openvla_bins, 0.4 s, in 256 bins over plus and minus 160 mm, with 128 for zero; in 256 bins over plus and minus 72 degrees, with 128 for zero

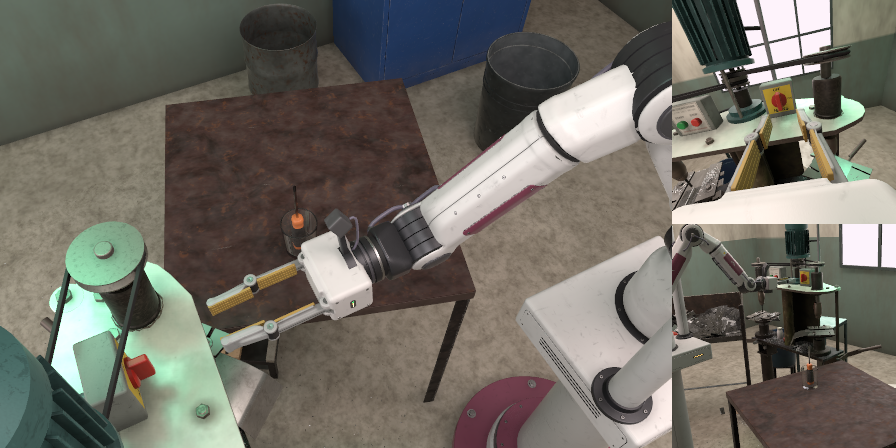R -134 122 749, -91 38 -18, -42 -73 53, 44. Camera 1107, -1 -59 -81

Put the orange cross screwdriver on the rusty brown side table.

183 93 181 130 152 126 78
